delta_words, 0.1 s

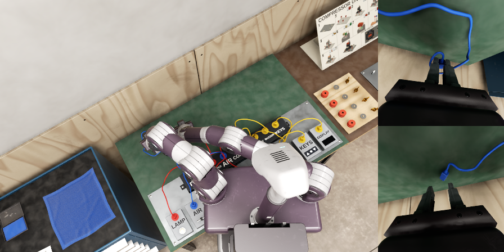R -212 1496 641, -24 81 53, -92 -1 -40, 36. L -382 1490 586, -41 79 46, -75 -1 -66, 15. Base. Camera 1554, -11 91 39, 99 12 0

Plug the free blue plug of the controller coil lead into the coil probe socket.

R left 3 down 4 ccw 1 L left 1 near 2 tipaway 0 close 15 B500500500
